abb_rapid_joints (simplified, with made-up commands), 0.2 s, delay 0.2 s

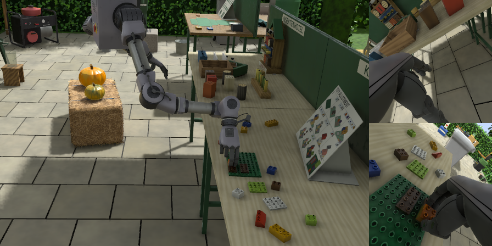R joints 2 40 77 3 -89 102, 361 -666 33, 1 -2 -100, -30 -95 1, 25, tips 15 27 124, 22 67 125, 5 67 124, -12 43 56, -28 40 51. L joints -39 59 111 24 -30 37, 344 482 25, 0 0 -100, -100 0 0, 96, tips 15 12 123, 26 -105 124, 5 -106 125, -16 -106 122, -40 -102 103. Torso joints 490. Base. Camera -286 -1948 819, 30 87 -40, 95 -31 4
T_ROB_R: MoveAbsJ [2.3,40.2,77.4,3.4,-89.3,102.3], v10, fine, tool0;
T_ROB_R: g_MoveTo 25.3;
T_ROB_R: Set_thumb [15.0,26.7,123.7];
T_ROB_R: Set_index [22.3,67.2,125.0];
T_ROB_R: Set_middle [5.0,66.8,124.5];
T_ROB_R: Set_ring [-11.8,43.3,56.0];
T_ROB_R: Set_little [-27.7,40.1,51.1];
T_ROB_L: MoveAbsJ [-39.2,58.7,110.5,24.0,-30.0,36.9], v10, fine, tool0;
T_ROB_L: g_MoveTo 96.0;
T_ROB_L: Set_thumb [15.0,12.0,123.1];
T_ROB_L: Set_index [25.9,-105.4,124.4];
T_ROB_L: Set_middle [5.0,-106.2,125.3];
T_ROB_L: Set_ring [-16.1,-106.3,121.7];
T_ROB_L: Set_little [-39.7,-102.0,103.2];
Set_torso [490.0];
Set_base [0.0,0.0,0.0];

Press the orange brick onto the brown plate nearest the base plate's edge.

T_ROB_R: MoveAbsJ [2.8,40.4,76.9,3.8,-89.5,101.8], v10, fine, tool0;
T_ROB_R: g_MoveTo 29.8;
T_ROB_R: Set_thumb [15.7,24.1,123.9];
T_ROB_R: Set_index [22.4,69.9,125.2];
T_ROB_R: Set_middle [5.0,69.5,124.8];
T_ROB_R: Set_ring [-11.7,43.4,56.1];
T_ROB_R: Set_little [-27.5,40.2,51.2];
T_ROB_L: MoveAbsJ [-39.3,58.9,110.6,23.9,-29.9,37.1], v10, fine, tool0;
